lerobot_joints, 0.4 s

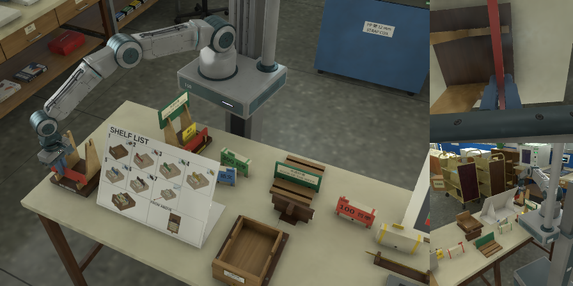R joints 18 75 5 45 -5 60 -115, 730 -192 840, 0 1 -100, 98 19 0, 8. Torso joints 597. Base. Camera 1182 871 1930, -57 -45 -69, -61 79 -2
{"j1.pos": 18.0, "j2.pos": 75.2, "j3.pos": 5.1, "j4.pos": 45.3, "j5.pos": -5.3, "j6.pos": 59.9, "j7.pos": -115.1, "grip.pos": 7, "t1.pos": 596.8, "forward.pos": 0.0, "left.pos": 0.0, "turn_left.pos": 0.0}

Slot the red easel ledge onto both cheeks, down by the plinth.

{"j1.pos": 18.1, "j2.pos": 77.7, "j3.pos": 5.2, "j4.pos": 44.0, "j5.pos": -5.5, "j6.pos": 58.8, "j7.pos": -115.2, "grip.pos": 0, "t1.pos": 596.8, "forward.pos": 0.1, "left.pos": 0.0, "turn_left.pos": 0.0}
